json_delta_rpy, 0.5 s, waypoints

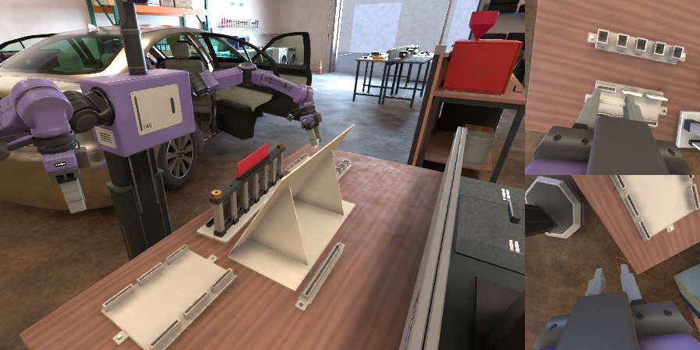R 371 -430 211, 0 0 -100, 91 -42 0, 29. L 543 474 104, 37 0 -93, -2 -100 -1, 41. Base. Camera 992 -650 537, -49 75 -45, 84 54 -1

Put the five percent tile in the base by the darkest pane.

{"right": {"position": {"x": -0.4, "y": 0.0, "z": -0.1}}, "left": {"position": {"x": -79.8, "y": -129.4, "z": 85.4}, "rotation": {"roll": -0.4, "pitch": -0.1, "yaw": 1.6}, "grip": 0.34}}
